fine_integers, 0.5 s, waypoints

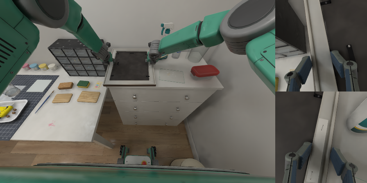R 744 -81 991, 61 2 -79, 4 -100 1, 38. L 735 232 991, 62 2 -79, 4 -100 0, 38. Base. Camera 124 3 1424, 60 2 -80, 3 -100 0
74425,-8117,99108,-29670,-560,-10158,3761,73482,23205,99102,-29557,-536,-10218,3762,0,0,0

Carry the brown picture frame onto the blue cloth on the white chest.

74209,-8072,98713,-29647,-613,-10189,2796,73435,23112,98752,-29587,-240,-10272,0,-2,50,1
